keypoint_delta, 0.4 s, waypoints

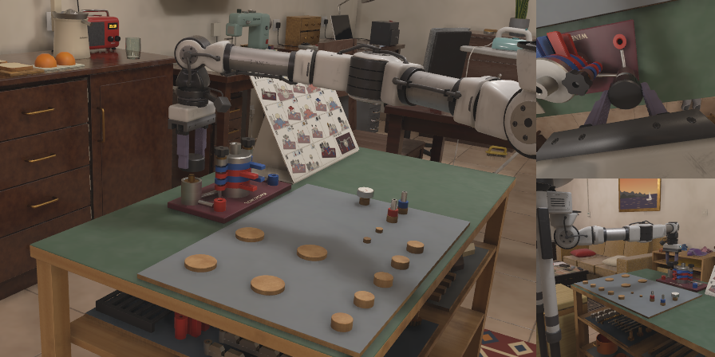R -140 384 1301, 0 100 1, -44 1 -90, 53. Base. Camera 497, 2 31 95, 100 -6 0

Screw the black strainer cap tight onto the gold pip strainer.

R501508501495500491503500509 B500500500
